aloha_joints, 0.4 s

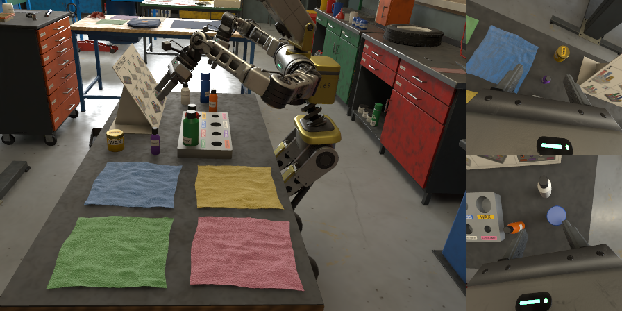R joints 110 61 -82 126 -84 93 -125, 388 -206 1016, 35 7 -94, 20 -98 0, 70. L joints 103 62 -80 95 72 -81 42, 565 360 1061, 63 11 -77, 17 -99 0, 82. Torso joints 320. Base. Camera 422 1596 1474, -8 -89 -46, -100 6 6
[1.804, 1.079, -1.393, 1.653, 1.248, -1.422, 0.729, 0.74, 1.924, 1.064, -1.432, 2.206, -1.461, 1.620, -2.180, 0.64, 0.320, 0.000, 0.000, 0.000]

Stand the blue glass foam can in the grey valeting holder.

[1.802, 1.079, -1.394, 1.655, 1.246, -1.420, 0.731, 0.74, 1.886, 1.156, -1.503, 2.218, -1.530, 1.565, -2.234, 0.64, 0.321, 0.000, 0.000, 0.000]
